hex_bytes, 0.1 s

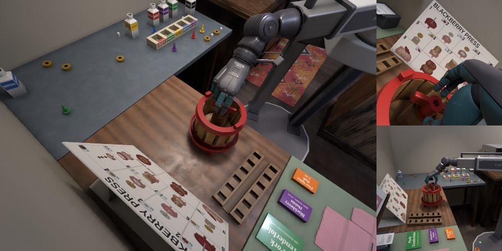R 159 440 354, -7 99 -12, -54 -14 -83, 44, tips 15 17 122, 23 76 123, 6 75 123, -8 32 78, -18 32 70. Base. Camera 641, 9 85 53, 99 -10 0

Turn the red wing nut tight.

80380681487280A8039768088138008008008008067F1800800800800800800800800800800
